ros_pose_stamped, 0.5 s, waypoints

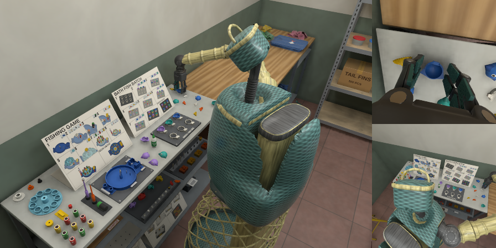R 868 -339 30, 0 0 -100, -100 -10 0, 57. Camera -512 903 1137, 57 -55 -61, -67 -74 3
pose: {position: {x: 0.8676, y: -0.3394, z: 0.0303}, orientation: {x: 0.741, y: -0.671, z: 0.000, w: 0.002}}
gripper: {position: 0.0568}

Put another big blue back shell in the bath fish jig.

pose: {position: {x: 0.8244, y: -0.3311, z: 0.0838}, orientation: {x: 0.697, y: -0.717, z: -0.002, w: 0.000}}
gripper: {position: 0.0501}
